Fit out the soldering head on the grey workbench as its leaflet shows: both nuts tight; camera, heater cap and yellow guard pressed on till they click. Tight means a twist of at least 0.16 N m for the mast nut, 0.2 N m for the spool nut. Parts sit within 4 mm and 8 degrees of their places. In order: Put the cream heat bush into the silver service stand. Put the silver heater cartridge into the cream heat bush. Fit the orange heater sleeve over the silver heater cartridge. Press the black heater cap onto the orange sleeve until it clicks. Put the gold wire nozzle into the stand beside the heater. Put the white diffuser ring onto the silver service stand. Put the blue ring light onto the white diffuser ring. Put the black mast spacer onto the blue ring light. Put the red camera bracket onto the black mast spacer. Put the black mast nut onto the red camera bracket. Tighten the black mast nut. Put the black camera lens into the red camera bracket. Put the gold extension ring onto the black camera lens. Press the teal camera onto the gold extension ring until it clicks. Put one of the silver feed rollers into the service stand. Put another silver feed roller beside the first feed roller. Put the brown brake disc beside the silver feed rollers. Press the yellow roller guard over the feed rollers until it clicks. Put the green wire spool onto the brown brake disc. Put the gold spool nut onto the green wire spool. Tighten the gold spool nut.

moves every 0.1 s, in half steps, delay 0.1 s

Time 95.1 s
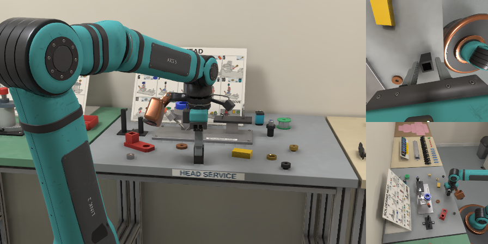C517 R512612542500600499492499400042

R498498498500500500466
hold
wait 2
R500486500
R500470500
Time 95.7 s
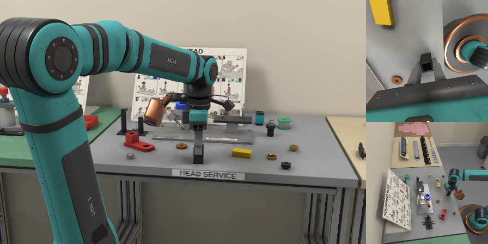C517 R512612542500600499492499400027

R498442509
R496416519500502500500
R493394543
R489384562500504500500
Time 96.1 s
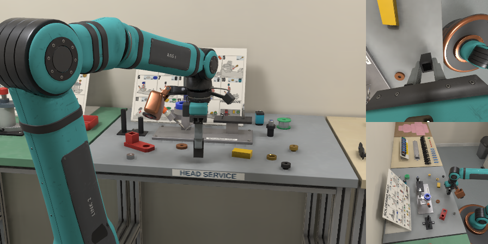C517 R512603543500600499492499400027

R487380579
R487384587500504500500
R486386593
R485390598
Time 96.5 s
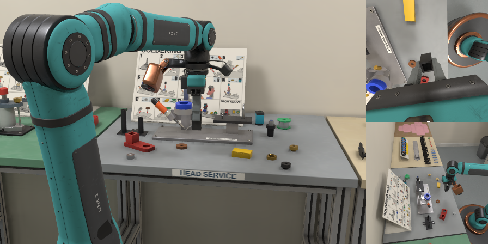C517 R510585555500600499490499401027

R486390602502502500500
R485392604502504500500
R487392604
R487392604500504500500
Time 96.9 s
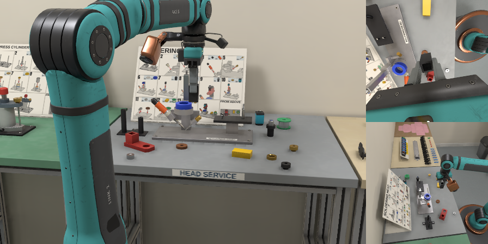C517 R508569571500600499488499401027

R487394604
R485400608500502500500
R485412616500504500500
R485430624
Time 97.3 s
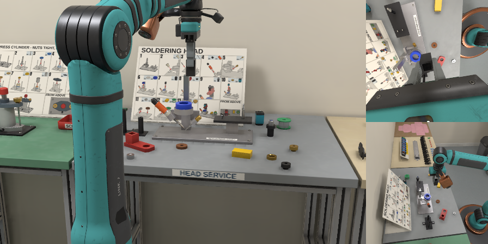C517 R506554585500600499487499401027

R486460630
R488490628502502500500
R489522605502502500500
R492542576
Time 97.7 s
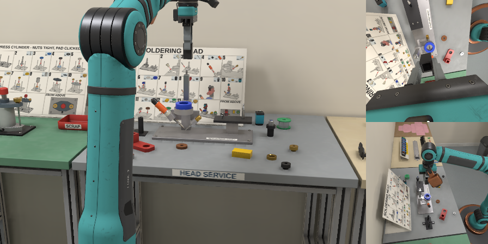C517 R504546607501600499485499401027

R495546542
R498540517
R501524504
hold
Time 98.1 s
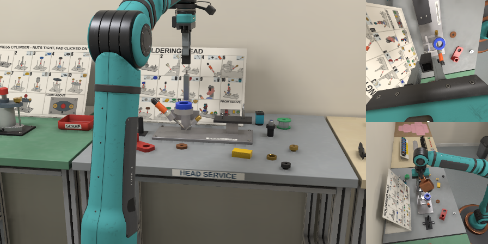C517 R503553614501600499485499401027

hold
hold
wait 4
R500502498
R499506496
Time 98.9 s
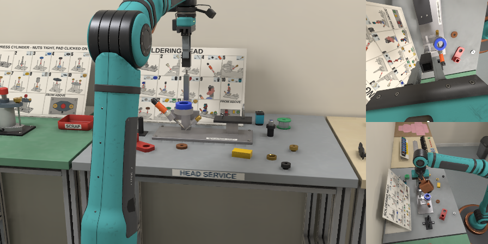C517 R503554614501600500485500401027

R499518496500502502500
R501528496
R502534498
R502536498500500500500
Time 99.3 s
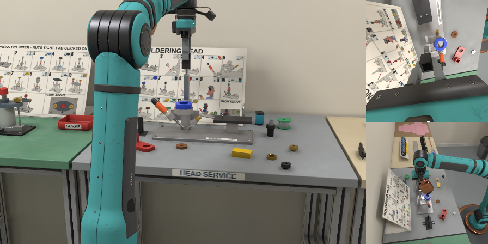C517 R503557614500600500484500401027

R500536498
R500542498
R499552496
R500562498
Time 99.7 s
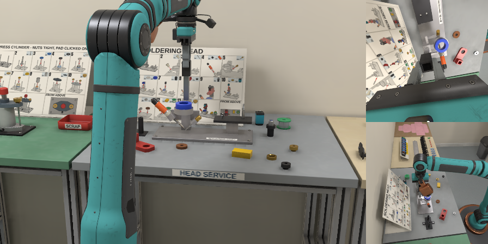C517 R503563614500600499484499401027

R500570498
R500572498
R501568496
R501560496
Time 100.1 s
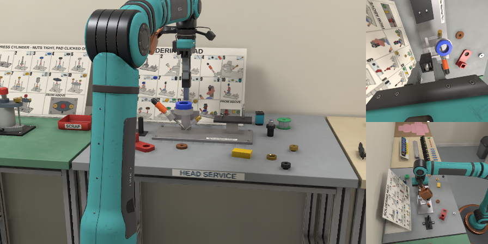C517 R503573614500600499484499401027

R501546496
R500532498
hold
R500506498
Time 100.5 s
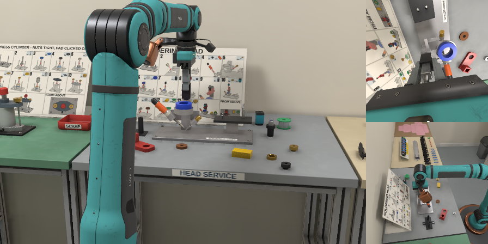C517 R503582614500600499484500401027

hold
hold
hold
R502498498500500500510
R502498498500500500508
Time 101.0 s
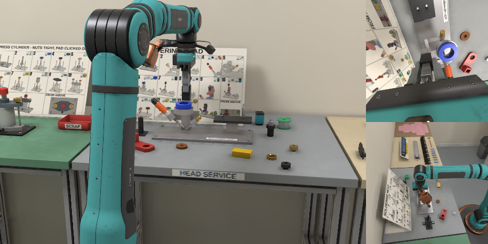C517 R503583614500600500484500401027

hold
hold
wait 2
R499484496
R499468496
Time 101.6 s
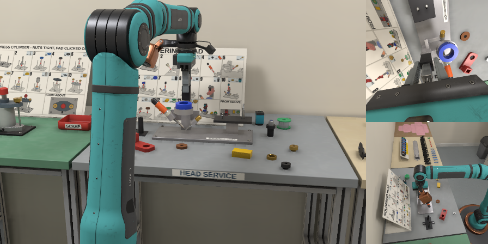C517 R504583614500600499484499401035

R500436498
R500410498
R500392498500498500500
R497386495500496500500
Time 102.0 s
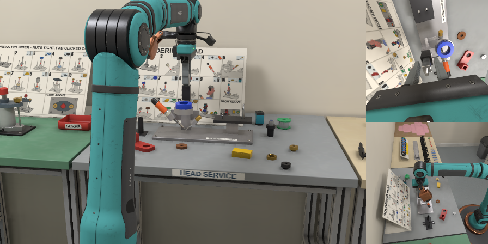C517 R503572614500600500484500401035

R486396485500488500500
R472412467500480500500
R448440442500468500500
R427468420500460500500
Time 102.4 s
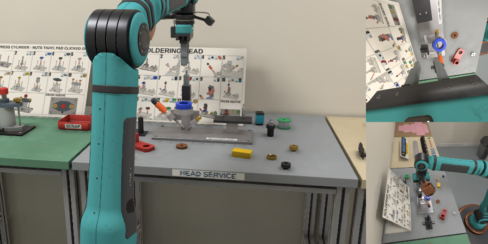C517 R501559612500600499491499400035

R412504409500452500500
R405538407500450500509
R406568412500448500500
R410586420500446500500
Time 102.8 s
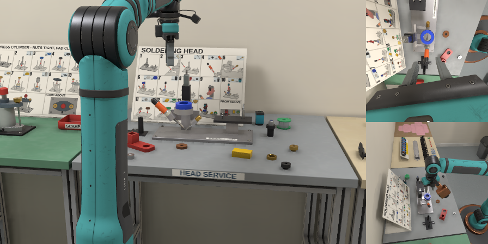C517 R486561597501600500519500402044

R416594427498446502500
R419598434498446502500
R422602438498446502500
R423604442500446500500
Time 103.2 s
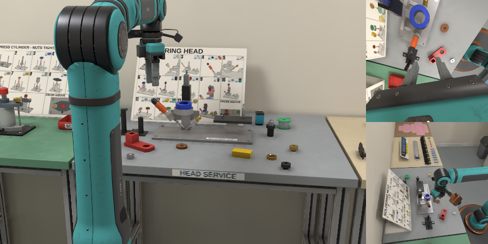C517 R475574588500600500543499410044

R429606448500448500500
R436604455500448500500
R449600464500454502500
R461590474500462502500
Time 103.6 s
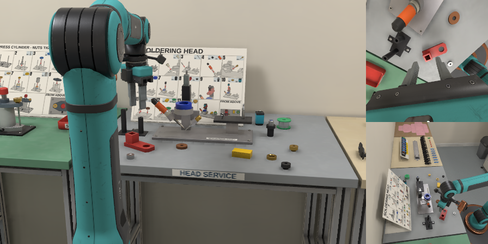C517 R463593580501600500569499428044

R476572483500474502500
R488554491
R495530495
hold
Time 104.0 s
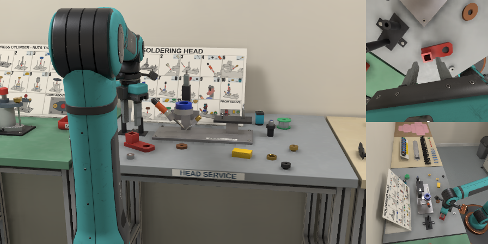C517 R460602578500600500577500436044

hold
R500500498
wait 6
R502506498
R502514498500498500500
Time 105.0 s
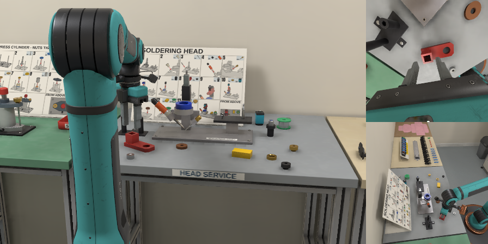C517 R460604578500600500577500436044

R501532496
R501546496
R499552496
R500548498
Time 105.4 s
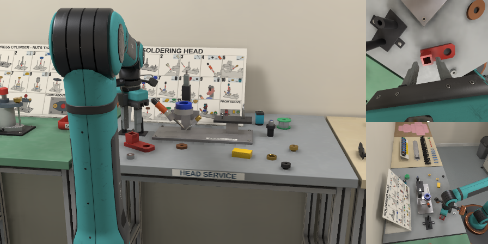C517 R460608578500600500577500436044

R500536498
R500524498
hold
hold
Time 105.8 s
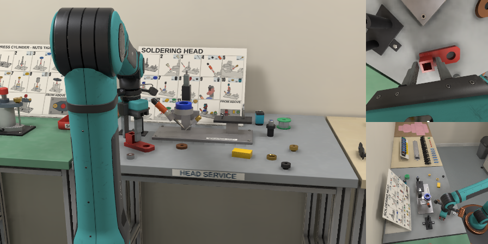C517 R460614578500600500577500436044

hold
R502498498500500500460
R502498498500500500460
R502498498500500500460
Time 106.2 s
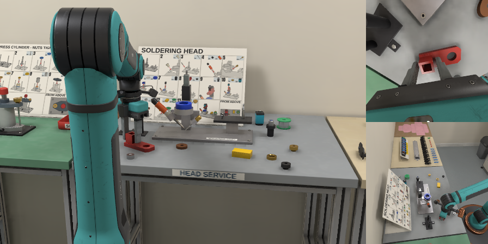C517 R460615578500600500577500436030

hold
R500498498
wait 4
R500486498
R502470500500504500500
R507438505500514500500
R516410509500526500500
